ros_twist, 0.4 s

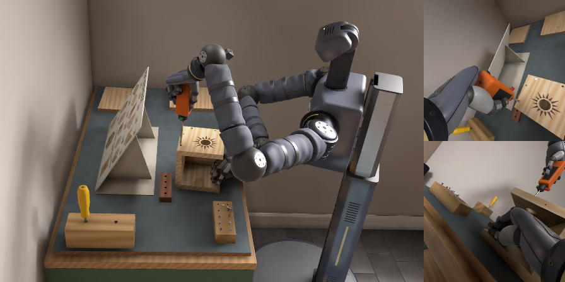R 350 268 39, 41 63 -66, 35 55 75, 0, tips 14 53 121, 22 57 126, 3 55 127, -12 51 122, -28 49 109. L 485 301 334, 3 1 -100, -92 38 -3, 33, tips 29 -21 124, 22 -72 125, 5 -66 124, -10 -43 56, -22 -42 51. Base. Camera 60 1582 1093, 20 -81 -55, -95 -29 8

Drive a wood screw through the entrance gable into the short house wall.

right_twist: {linear: {x: 0.000, y: 0.000, z: 0.000}, angular: {x: 0.00, y: 0.00, z: 0.00}}
right_gripper: {position: 0.000}
right_thumb: {thumb_x: 0.000, thumb_y: 0.000, thumb_z: 0.000}
right_index: {index_x: 0.000, index_y: 0.000, index_z: 0.000}
right_middle: {middle_x: 0.000, middle_y: 0.000, middle_z: 0.000}
right_ring: {ring_x: 0.000, ring_y: 0.000, ring_z: 0.000}
right_little: {little_x: 0.000, little_y: 0.000, little_z: 0.000}
left_twist: {linear: {x: 0.001, y: -0.002, z: -0.004}, angular: {x: 0.00, y: 0.00, z: 0.00}}
left_gripper: {position: 0.018}
left_thumb: {thumb_x: 0.000, thumb_y: 0.000, thumb_z: 0.000}
left_index: {index_x: 0.000, index_y: 0.000, index_z: 0.000}
left_middle: {middle_x: 0.000, middle_y: 0.000, middle_z: 0.000}
left_ring: {ring_x: 0.000, ring_y: 0.000, ring_z: 0.000}
left_little: {little_x: 0.000, little_y: 0.000, little_z: 0.000}
cmd_vel: {linear: {x: 0.000, y: 0.000}, angular: {z: 0.000}}
